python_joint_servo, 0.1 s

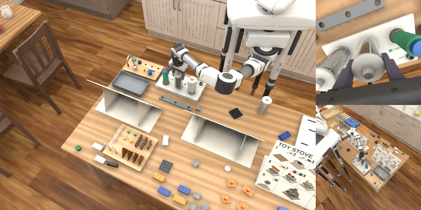R joints 32 108 92 110 74 82 -115, 258 -467 986, 0 0 -100, -44 -90 0, 56. Torso joints 661. Base. Camera 1329 -351 2249, -55 -14 -82, -14 99 -8
arm.servo_j([0.561, 1.879, 1.611, 1.918, 1.295, 1.431, -2.001])
arm.gripper.move(0.056)
torso.move(0.661)
base.move(0.000, 0.000, 0.000)

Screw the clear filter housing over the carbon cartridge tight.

arm.servo_j([0.560, 1.847, 1.587, 1.918, 1.318, 1.462, -1.625])
arm.gripper.move(0.046)
